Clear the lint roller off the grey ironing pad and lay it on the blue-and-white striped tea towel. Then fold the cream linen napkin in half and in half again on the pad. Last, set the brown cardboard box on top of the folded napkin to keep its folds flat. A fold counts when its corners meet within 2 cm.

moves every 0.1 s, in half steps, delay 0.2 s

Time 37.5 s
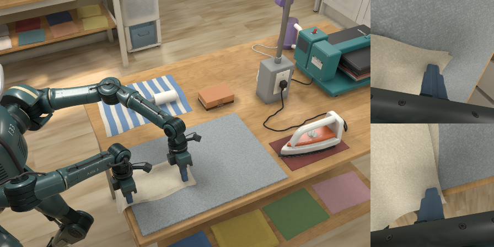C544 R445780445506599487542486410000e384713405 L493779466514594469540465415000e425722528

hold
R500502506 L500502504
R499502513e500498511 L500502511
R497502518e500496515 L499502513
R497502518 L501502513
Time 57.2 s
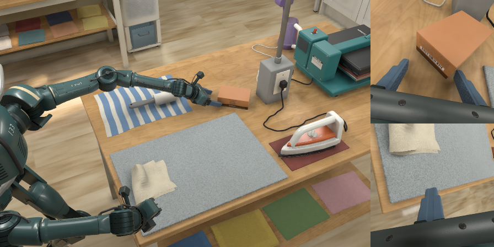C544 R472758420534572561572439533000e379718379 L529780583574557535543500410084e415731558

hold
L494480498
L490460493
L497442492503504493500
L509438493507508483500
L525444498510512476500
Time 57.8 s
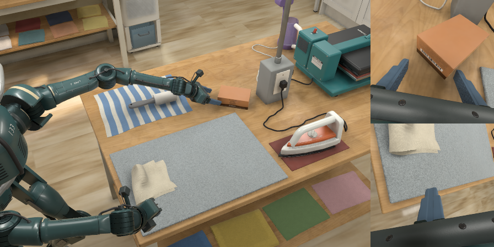C544 R472758420534572561572439533000e379718379 L527774582575557535543500410084e412727562

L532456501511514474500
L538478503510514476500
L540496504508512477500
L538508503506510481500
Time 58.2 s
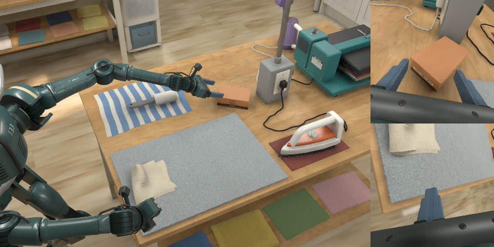C544 R472758420534572561572439533000e379718379 L533763582586540532535500406084e412727562

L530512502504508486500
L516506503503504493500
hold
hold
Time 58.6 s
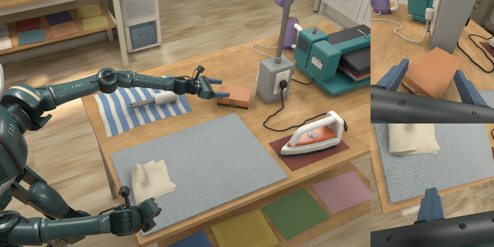C544 R472758420534572561572439533000e379718379 L539764582592529528529500404084e416733556

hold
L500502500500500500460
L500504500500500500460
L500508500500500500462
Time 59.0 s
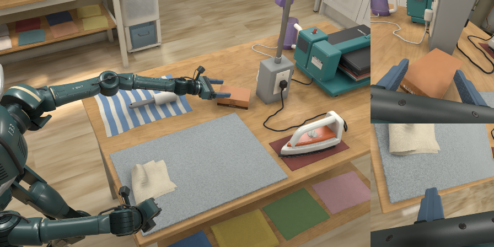C544 R472758420534572561572439533000e379718379 L540764583592528528529500404083e417734554

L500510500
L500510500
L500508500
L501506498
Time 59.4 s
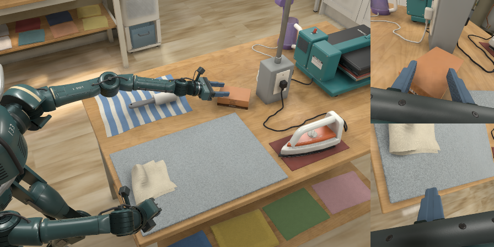C544 R472758420534572561572439533000e379718379 L540766583592528528529500404047e417735554

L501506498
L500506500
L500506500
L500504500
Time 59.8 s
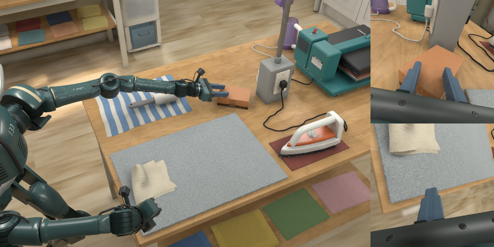C544 R472758420534572561572439533000e379718379 L540767582592528528529500404040e417736553

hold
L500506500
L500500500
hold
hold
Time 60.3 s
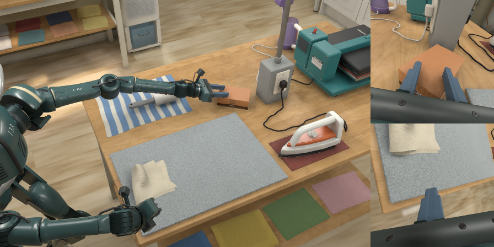C544 R472758420534572561572439533000e379718379 L540768583592527528529500404040e417737553

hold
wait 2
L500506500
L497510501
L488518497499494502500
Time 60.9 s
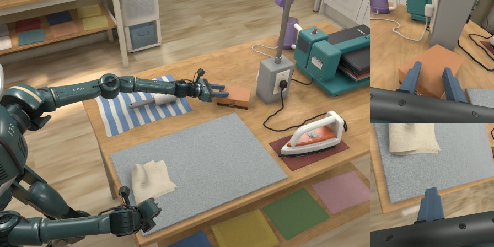C544 R472758420534572561572439533000e379718379 L540768583592528528529500404040e417737553

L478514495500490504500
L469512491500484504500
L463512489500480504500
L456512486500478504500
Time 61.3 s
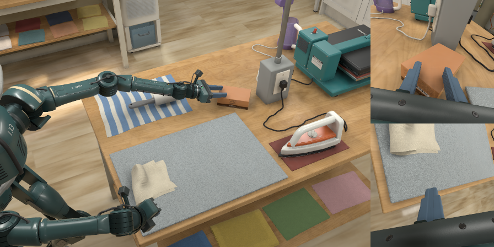C544 R472758420534572561572438533000e379718379 L536768582590528534536499407040e414736560

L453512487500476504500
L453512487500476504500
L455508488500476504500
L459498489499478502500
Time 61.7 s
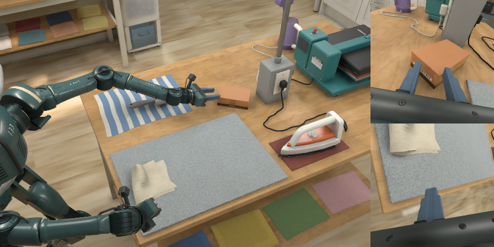C544 R472758420534572561572439533000e379718379 L528769579584529546549499413040e410735565

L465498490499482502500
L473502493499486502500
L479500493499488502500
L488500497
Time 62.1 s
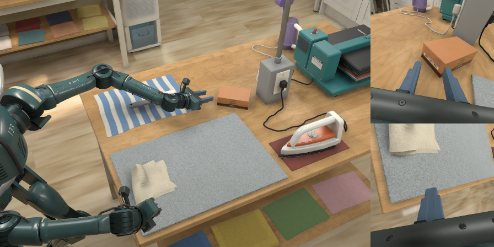C544 R472758420534572561572439533000e379718379 L519769577576531558561500421040e409734567

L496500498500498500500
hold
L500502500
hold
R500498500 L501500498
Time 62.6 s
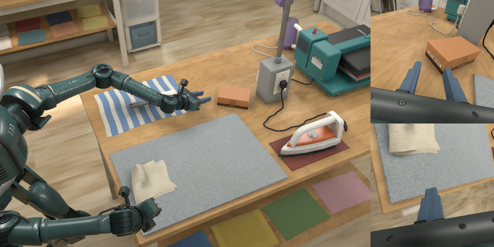C544 R472758420534572561572439533000e379718379 L517769576573531561564500423040e408734567

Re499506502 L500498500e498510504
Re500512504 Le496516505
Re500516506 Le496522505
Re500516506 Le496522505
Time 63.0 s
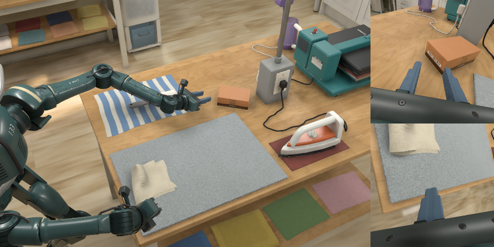C544 R472758420534572561572439533000e379718379 L517769576573531561564500423040e408735567

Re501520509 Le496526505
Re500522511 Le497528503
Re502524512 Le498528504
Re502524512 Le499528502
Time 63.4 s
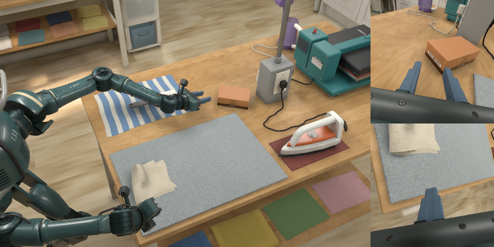C544 R472758420534572561572438533000e379722381 L517769576573531561564500423040e408739568

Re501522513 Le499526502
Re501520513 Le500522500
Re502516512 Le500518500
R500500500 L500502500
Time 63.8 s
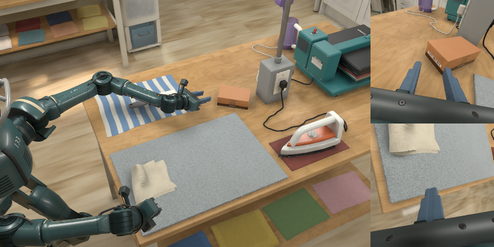C544 R472758420534572561572439533000e379728384 L517769576573531561564500423040e407747569

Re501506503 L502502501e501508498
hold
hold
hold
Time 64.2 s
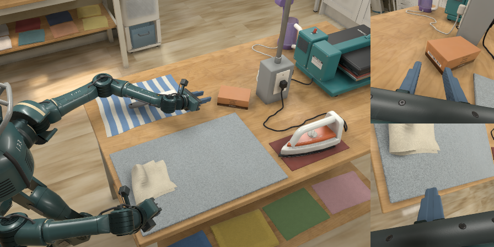C544 R472757420534572561572439533000e379729385 L517769576573531561564500423040e407748569

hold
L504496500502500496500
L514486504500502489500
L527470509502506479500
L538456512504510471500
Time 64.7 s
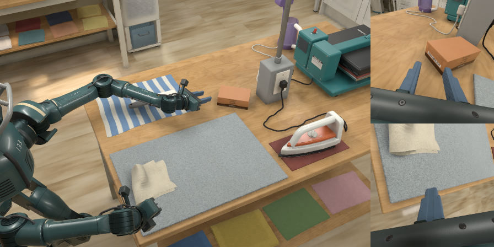C544 R472758420534572561572439533000e380729385 L518768576573530561564500423040e407748569

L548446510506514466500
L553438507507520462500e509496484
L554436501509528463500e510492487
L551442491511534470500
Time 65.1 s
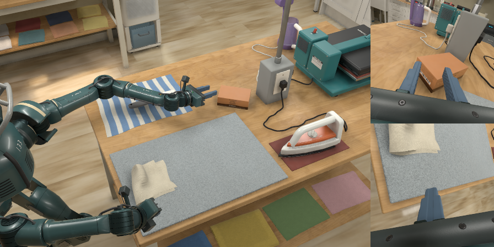C544 R472758420534572561572439533000e380729385 L525760578581514557558490419040e408749567

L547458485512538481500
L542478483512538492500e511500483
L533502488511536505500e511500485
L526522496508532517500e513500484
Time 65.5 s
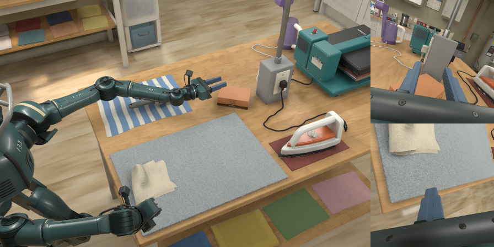C544 R472758420534572561572439533000e380730385 L537748577593491536535486407040e411749564

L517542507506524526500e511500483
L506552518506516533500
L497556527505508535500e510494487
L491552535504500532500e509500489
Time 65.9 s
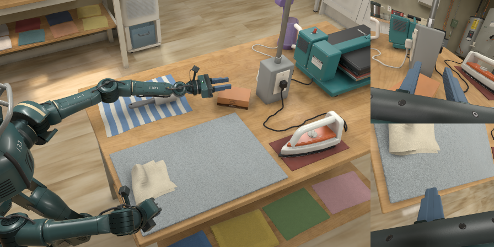C544 R472758420534572561572439533000e380729385 L542751576599498514514494401040e414748560

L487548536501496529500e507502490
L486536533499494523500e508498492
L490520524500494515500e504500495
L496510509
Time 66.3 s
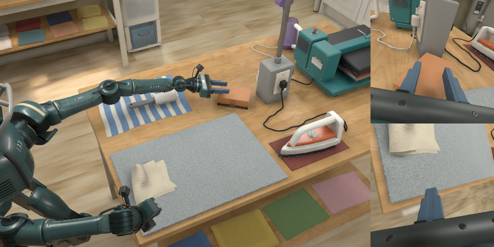C544 R472758420534572561572439533000e380730385 L541763582597521511512499401040e415748558

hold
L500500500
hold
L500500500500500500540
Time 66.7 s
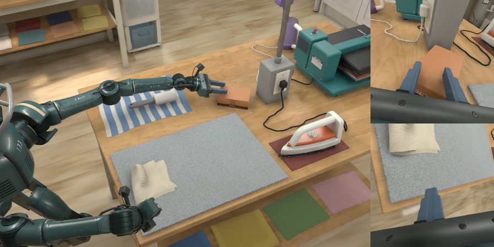C544 R472758420534572561572439533000e380730385 L540766585595527514514500401040e415748557

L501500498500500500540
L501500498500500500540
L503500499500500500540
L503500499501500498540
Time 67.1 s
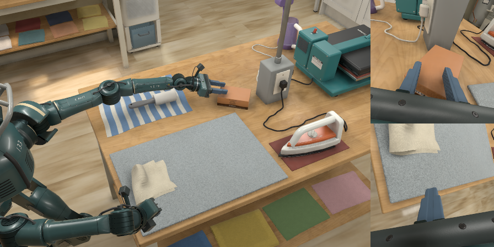C544 R472758420534572561572439533000e380730385 L540766585595527513514500401040e415748557

L502500496501500498540
L500500500501500498540
L503500499499500497540
L503500499498500499540
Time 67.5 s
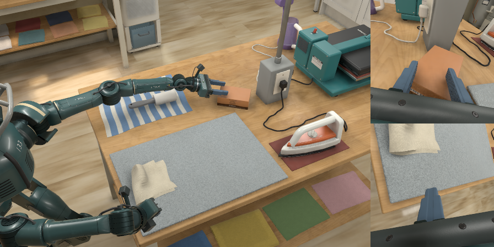C544 R472758420534572561572439533000e380730385 L540766585595526514514500401057e416748557

L501500498500500500539
L500500500
L502504501501500498500
L503508499
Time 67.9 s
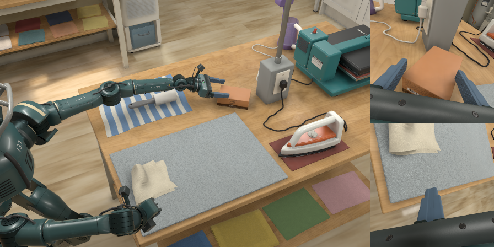C544 R472758420534572561572439533000e380730385 L541765585596526514514500401098e416749556

L500510500
L498510499
L500512500
L500512500
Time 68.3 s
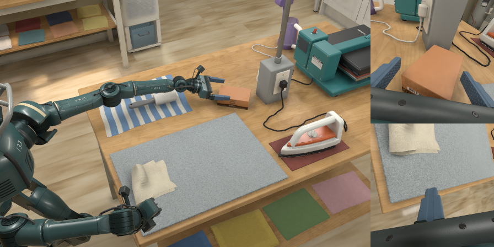C544 R472758420534572561572439533000e380730385 L541767585596525514514500401110e416750556

L500510500
L500510500
L500510500
L500512500
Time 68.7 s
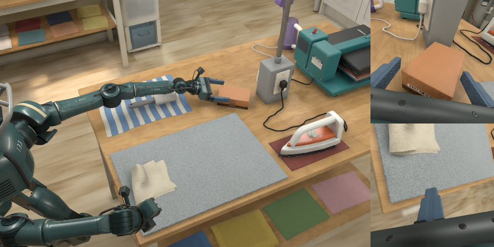C544 R472758420534572561572439533000e380730385 L541769585596525514514500401110e416751556

L500510500
L501510498
L500508500
hold
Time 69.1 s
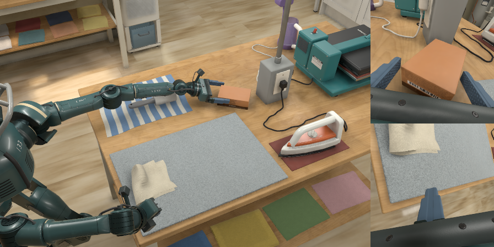C544 R472758420534572561572439533000e380730385 L541772585596525514514500401110e416753555

hold
L500498500500502500497
hold
L500500500500500500497
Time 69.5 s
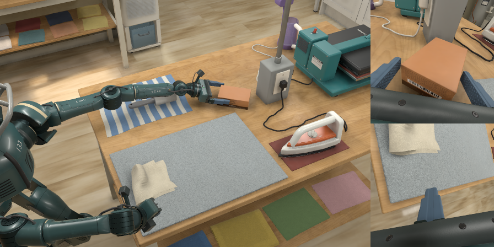C544 R472758420534572561572439533000e380730385 L541772585596525514514500401110e416753555

hold
L500500500500500500497
hold
L500500500500500500497
